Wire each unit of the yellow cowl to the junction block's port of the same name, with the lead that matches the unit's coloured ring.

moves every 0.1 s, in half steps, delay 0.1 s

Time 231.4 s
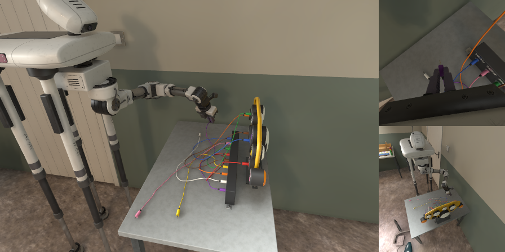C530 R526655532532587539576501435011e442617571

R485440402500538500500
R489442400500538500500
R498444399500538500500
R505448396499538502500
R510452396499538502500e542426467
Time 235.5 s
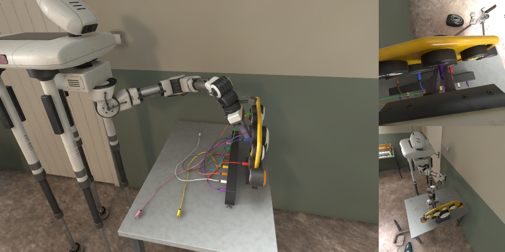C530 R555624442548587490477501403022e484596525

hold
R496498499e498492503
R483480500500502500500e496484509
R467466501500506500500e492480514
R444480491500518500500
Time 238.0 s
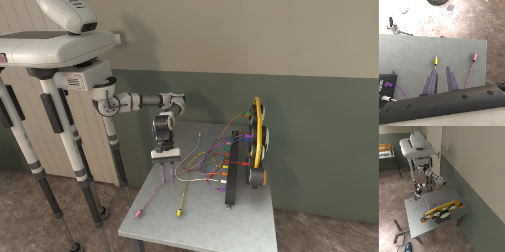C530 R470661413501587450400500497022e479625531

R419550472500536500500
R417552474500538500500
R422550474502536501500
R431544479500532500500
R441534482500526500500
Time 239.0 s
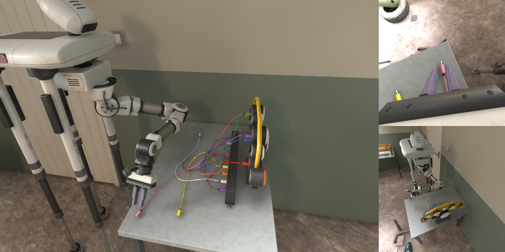C530 R442678405480587454408499538022e482633518

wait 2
R499516494500502500500
R499534492e500508490
R499540492502502501500e500512490
R499538494502502501495e498514493
R500532497
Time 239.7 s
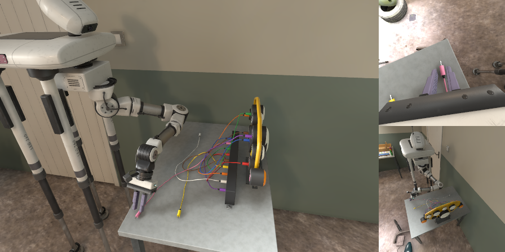C530 R442685403479587456408499540022e481636516

R498528499
R500516500
hold
hold
R500504500501500498483
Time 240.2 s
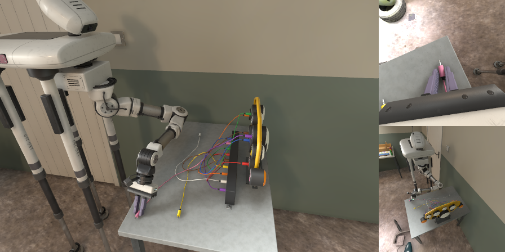C530 R442688403479587455408499540017e481637516

hold
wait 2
R499506502502500501500
hold
hold
R502480504502498501500
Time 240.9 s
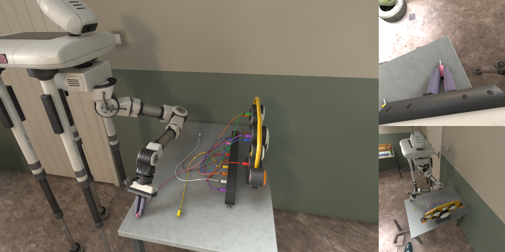C530 R442688403480587455408500540010e481637517

R510454507502494501500
R532436507500484500500
R555436506500474500500
R569450504500466500500
R572464504500464500500e500478517
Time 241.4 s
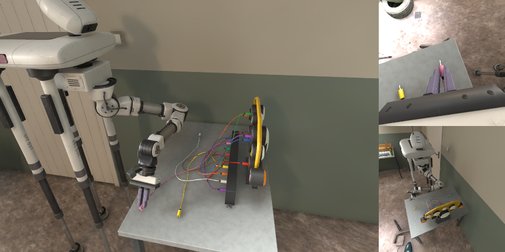C530 R448677404485587453405499530010e481633519

R575470503500462500500
R575472503500462500500
R572474504500464500500
R572474504500464500500
R574472505501462498500
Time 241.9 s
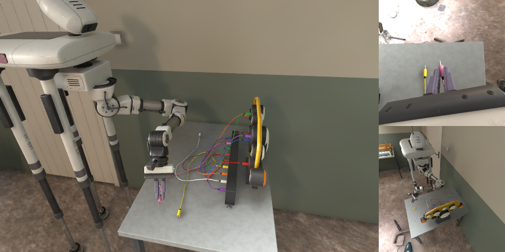C530 R468669405501587451400499497010e481629523

R574472505501462498500e506478499
R574472505500464500500e507478498
R574474505500464500500e506482495
R571474505500462500500e509484492
R571472505498462499500e508480489
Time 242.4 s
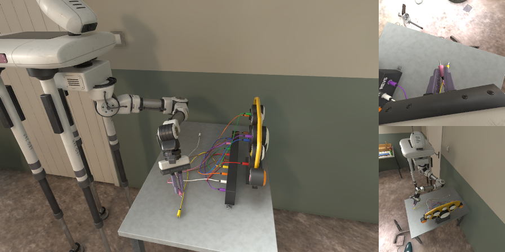C530 R487662406517588455407499464010e483625522

R571472505500462500500
R572472506501464498500
R570472507501464498500
R564472508500464500500
R561472508500462500500e510476480
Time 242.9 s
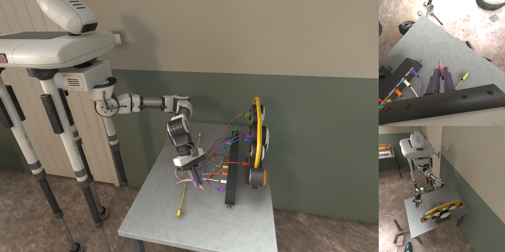C530 R506654407532587463424500435010e485620518

R560474507500462500500e509472477
R557472507501462498500
R552472506501464498500
R551472508498464499500
R554474508500464500500
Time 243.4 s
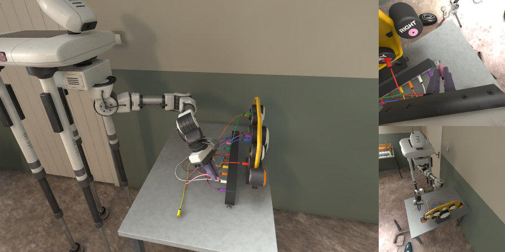C530 R521647409543587477451501413010e488614511

R560484507500466500500
R564494500500470500500e508482466
R560508497500480500500
R546516495
R526512495500498497500
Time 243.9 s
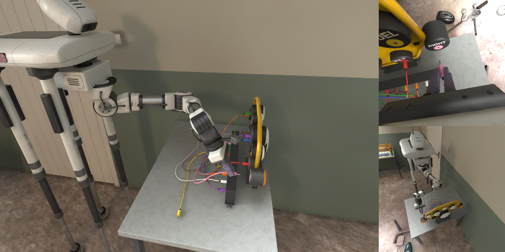C530 R538645409547588490477501403010e490610502

R511506498
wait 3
R500500500
hold
hold
R508498493
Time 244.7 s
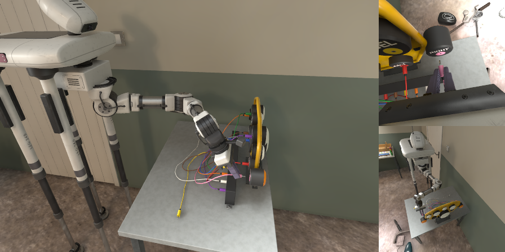C530 R540646409548587489477501403010e490611502

R514496488502500501500
R514498488
R513498492
R515500496
R518498496
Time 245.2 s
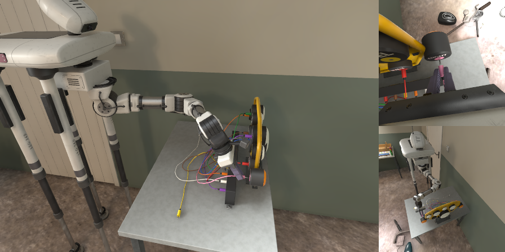C530 R543645407548587490477501403010e490610499

R519500494
R522500494
R522500494
R522500494
R521500495
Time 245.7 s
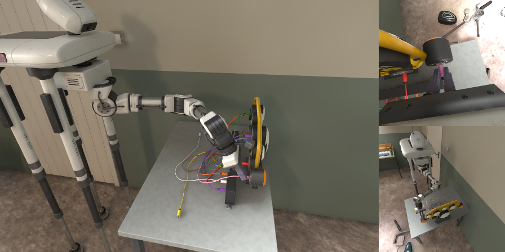C530 R546645406546588491478502403010e490610496

hold
hold
R507500498496500495510
R501500498496500495511
R500500500e500494507
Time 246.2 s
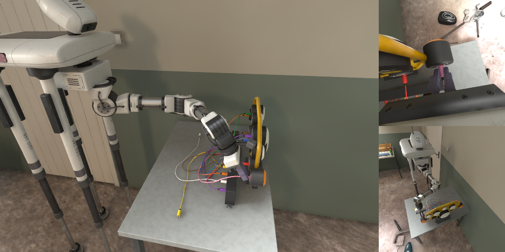C530 R547645406547588490478501402010e490610496

Re501492506
hold
hold
R500496500500500500500
R496496499
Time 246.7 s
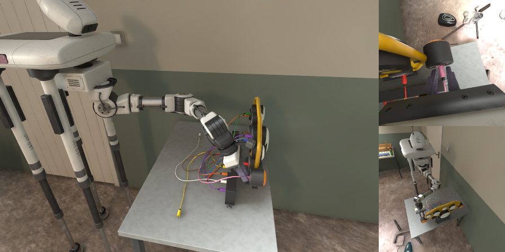C530 R547645406548587490478501403021e490609497

R483480503500504500500
R469466505500508500500
R453476503500520500500
R445500497500532500500
R446518495500538500500
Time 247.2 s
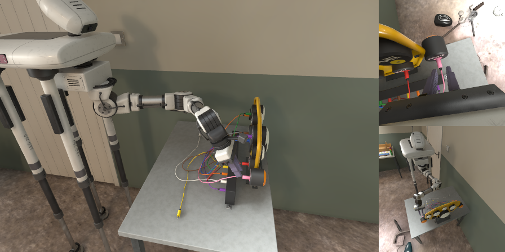C530 R538641406546587483464501407021e490609502

R448526496500538500500
R448528496500538500500e491520536
R451530496500538500500e492518534
R451530496500538500500
R448532496500538503500
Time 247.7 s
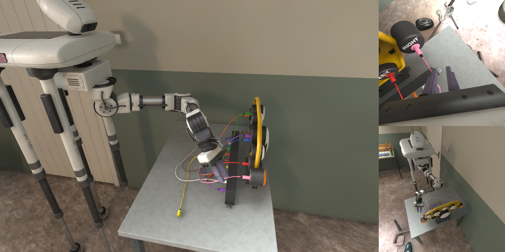C530 R526648405539587470437501422021e488613510

R448528496500538503500
R448532496500538500500
R448536496500538500500
R448536496500538500500e489520522
R448536496500538500500
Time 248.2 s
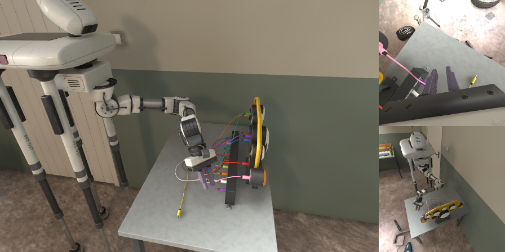C530 R512656405525587459414500448021e485621517

R447536498500538500500
R448540499500538500500
R448540499500538500500
R448540499500536500500
R446542500500538503500e490518507
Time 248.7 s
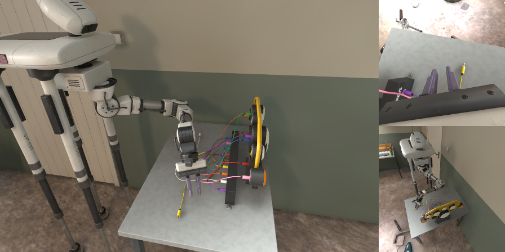C530 R498666404510587452402500481021e482628521

R447542498499538502500
R448540499500536500500
R454536501500532500500
R464528501500526500500
R478516499500516500500
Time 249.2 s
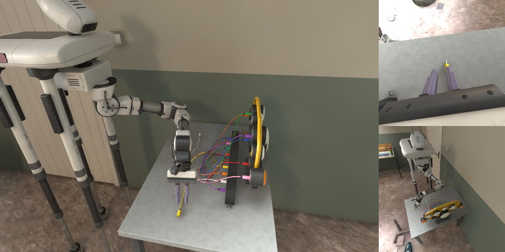C530 R485676404493587451401499512021e480633523

R490506500
R497502500
hold
hold
R498516496502504501500
R496532492502506501500
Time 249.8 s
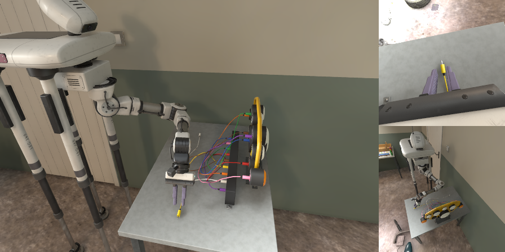C530 R483678404491587452401499517021e479635523

R496540492500506500500
R498538496500504500496e497512498
R498534499
R500528500
R500516500
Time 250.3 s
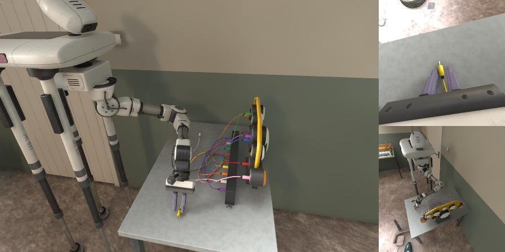C530 R482687403488587453402499521019e479638521

hold
hold
R500504500500500500482
hold
hold
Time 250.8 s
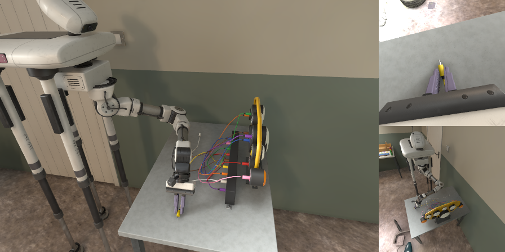C530 R482688403489587452402499521011e478639521

hold
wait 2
R502478504500498500500
R508450509500494500500
R524430515500482500500
R537426517502470501500e508462516
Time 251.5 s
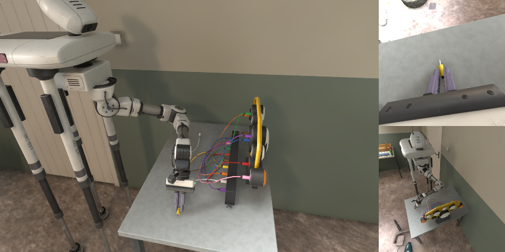C530 R483684404490587452402499519011e479637522

R544438518500464500500e508464516
R547450517500462500500e504472515
R547458517500462500500e502480511
R549460518500462500500e501478508
R546462519500462500500e502478507
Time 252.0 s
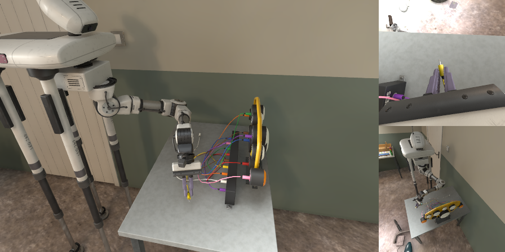C530 R494668408505587452401499488011e480629526

R546458519500462500500
R546458519500462500500
R546458519500462500500
R547456520501462498500
R546454519501462498500
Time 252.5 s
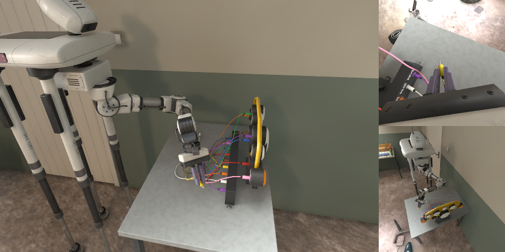C530 R507658413521587456411499455011e481624527

R546452519500462500500e510464493
R545452521500462500500e510460493
R543450522500462500500
R545448521500462500500
R546448522500462500500
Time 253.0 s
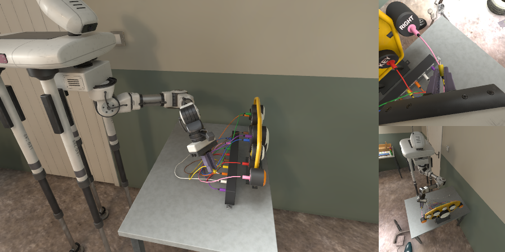C530 R518645418536587467432500427011e483615525

R545448521500462500500
R543448522500462500500
R545448521500462500500
R551458518501464498500e508456476
R559470511501468498500
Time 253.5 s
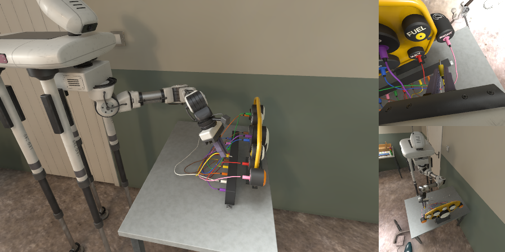C530 R530631424545588481461500408011e486606520

R558492506500478500500
R548510498500490500500
R530514497
R512506497
R503502500
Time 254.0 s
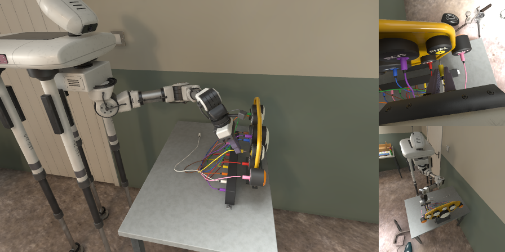C530 R543629425547587490477501403011e488602514

hold
hold
hold
hold
R505500494500498500500
R511498488
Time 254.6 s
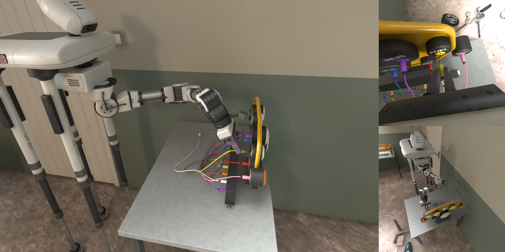C530 R544630425548587490477501403011e488602514

R514498488
R513498492498500499500
R515500496
R518500496
R521500495
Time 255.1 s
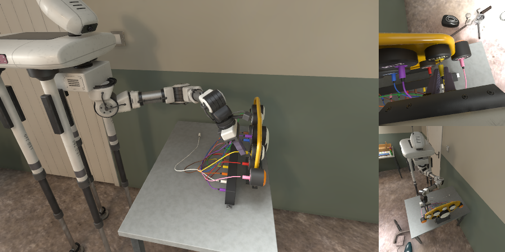C530 R547629422548587489478500403011e488602511

R522500494
R522500494
R522500494
hold
Re500494500
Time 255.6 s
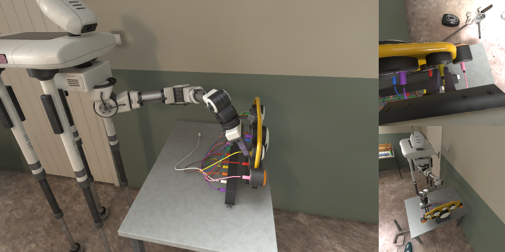C530 R550629422546588490478501402011e489602508

hold
hold
R507500498498500496510
R500500500498500496511
hold
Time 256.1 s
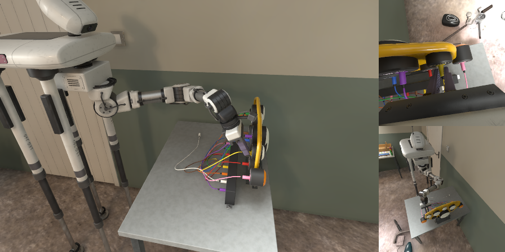C530 R550629422547588490478501402011e489601508

R497502500
hold
R497496500
R488478506
R474460515500496500500
